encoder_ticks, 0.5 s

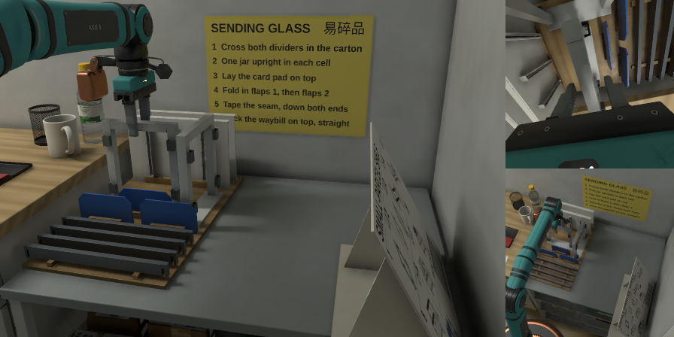R joints -27 9 85 0 86 -88, 671 314 205, 0 0 -100, -91 -42 0, 50. Base. Camera 33 -552 509, 71 60 -36, 64 -77 -2
1737,2145,3016,2047,3029,1051,50,0,0,2048

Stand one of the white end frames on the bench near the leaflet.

1736,2145,3016,2046,3030,1052,0,0,0,2048
